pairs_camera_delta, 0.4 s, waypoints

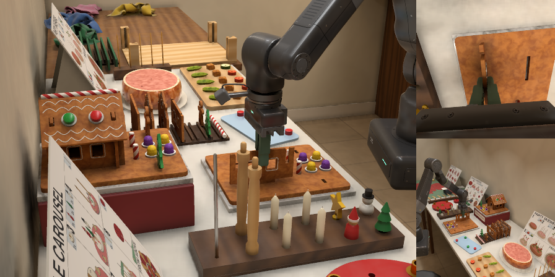R 112 42 1144, 1 91 40, -25 -39 89, 6. Base. Camera 580, 0 -91 -40

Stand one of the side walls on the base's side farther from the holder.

position x=+0 y=+6 z=+3 grip=+1 | base forward=+0 left=+0 turn_left=+0.0
